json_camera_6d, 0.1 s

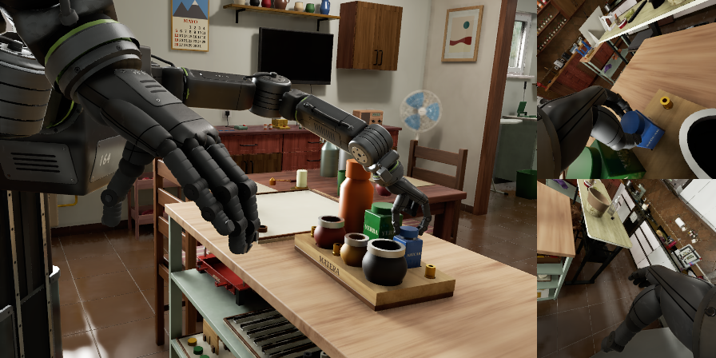R -68 36 351, -2 97 22, 95 9 -28, 81, tips 13 -17 100, 18 95 101, 3 95 102, -10 96 99, -24 93 82. L 301 107 1005, -4 98 21, -99 -2 -10, 33, tips 13 -15 105, 20 -61 105, 5 -60 105, -8 -36 47, -18 -35 42. Base. Camera 426, 4 -98 -21
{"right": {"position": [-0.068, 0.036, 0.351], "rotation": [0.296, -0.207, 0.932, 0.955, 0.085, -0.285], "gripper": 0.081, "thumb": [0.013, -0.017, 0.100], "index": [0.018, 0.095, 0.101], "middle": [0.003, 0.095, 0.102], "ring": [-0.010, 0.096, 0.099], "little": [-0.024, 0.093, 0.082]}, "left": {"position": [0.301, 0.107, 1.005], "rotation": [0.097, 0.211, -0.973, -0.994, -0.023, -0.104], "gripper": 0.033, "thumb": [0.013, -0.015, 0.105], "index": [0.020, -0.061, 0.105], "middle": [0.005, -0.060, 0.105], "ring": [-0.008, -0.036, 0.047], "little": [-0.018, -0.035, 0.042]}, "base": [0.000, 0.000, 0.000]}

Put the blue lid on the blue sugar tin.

{"right": {"position": [-0.068, 0.036, 0.351], "rotation": [0.296, -0.207, 0.932, 0.955, 0.085, -0.285], "gripper": 0.081, "thumb": [0.013, -0.017, 0.099], "index": [0.018, 0.095, 0.100], "middle": [0.003, 0.096, 0.102], "ring": [-0.010, 0.095, 0.099], "little": [-0.024, 0.093, 0.082]}, "left": {"position": [0.301, 0.111, 1.007], "rotation": [0.096, 0.219, -0.971, -0.995, -0.014, -0.101], "gripper": 0.018, "thumb": [0.013, -0.032, 0.101], "index": [0.019, -0.053, 0.103], "middle": [0.004, -0.051, 0.102], "ring": [-0.008, -0.036, 0.046], "little": [-0.018, -0.035, 0.043]}, "base": [0.000, 0.000, 0.000]}
